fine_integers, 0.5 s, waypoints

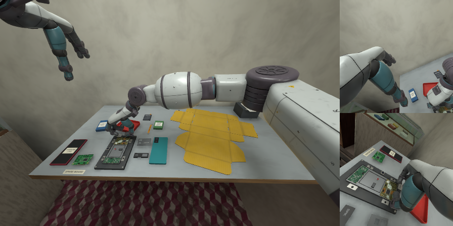R 740 171 839, -1 2 -100, 19 98 2, 17, tips 24 33 133, 25 85 135, 9 54 92. L 731 247 1190, 35 2 -94, -94 0 -35, 119, tips 22 14 152, 30 -130 154, 6 -130 154. Base. Camera 267 -13 1248, 84 -12 -52, -14 -99 0
74043,17118,83884,-2922,-31204,-358,1656,2398,3253,13343,2549,8478,13550,892,5419,9240,73127,24664,119026,-20201,20205,-3369,11900,2154,1362,15192,2991,-12962,15359,582,-13013,15448,0,0,0

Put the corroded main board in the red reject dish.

72509,17403,82991,-2913,-31206,-349,2976,2398,2353,13443,2449,9278,13650,891,5424,9208,73140,24663,119018,-20201,20205,-3368,11900,2154,1362,15192,2991,-12961,15359,581,-13012,15448,4,14,-2
